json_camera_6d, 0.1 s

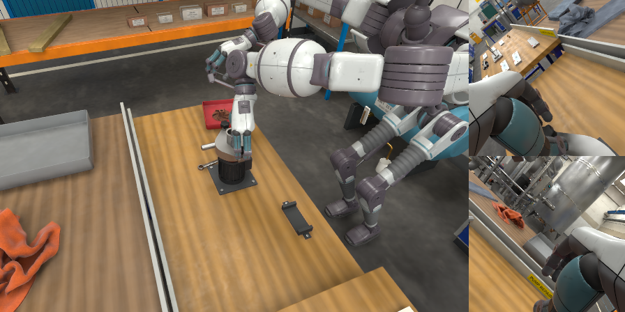R -58 -318 1177, -46 71 54, -74 3 -67, 43, tips 21 26 153, 30 89 155, 6 90 155. L 16 -24 942, -1 73 68, -10 -68 73, 34, tips 37 -31 153, 30 -86 155, 6 -85 155. Base. Camera 1528, 2 -73 -68
{"right": {"position": [-0.058, -0.318, 1.177], "rotation": [0.493, 0.704, -0.512, -0.740, 0.030, -0.672], "gripper": 0.043, "thumb": [0.021, 0.026, 0.153], "index": [0.030, 0.089, 0.155], "middle": [0.006, 0.090, 0.155]}, "left": {"position": [0.016, -0.024, 0.942], "rotation": [-0.995, 0.060, -0.081, -0.100, -0.679, 0.727], "gripper": 0.034, "thumb": [0.037, -0.031, 0.153], "index": [0.030, -0.086, 0.155], "middle": [0.006, -0.085, 0.155]}, "base": [0.000, 0.000, 0.000]}

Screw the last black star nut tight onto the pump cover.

{"right": {"position": [-0.058, -0.318, 1.177], "rotation": [0.493, 0.704, -0.512, -0.740, 0.030, -0.672], "gripper": 0.043, "thumb": [0.021, 0.026, 0.153], "index": [0.030, 0.089, 0.155], "middle": [0.006, 0.090, 0.155]}, "left": {"position": [0.017, -0.025, 0.945], "rotation": [-0.996, 0.057, -0.074, -0.093, -0.677, 0.730], "gripper": 0.037, "thumb": [0.022, -0.029, 0.154], "index": [0.030, -0.084, 0.155], "middle": [0.006, -0.083, 0.155]}, "base": [0.000, 0.000, 0.000]}
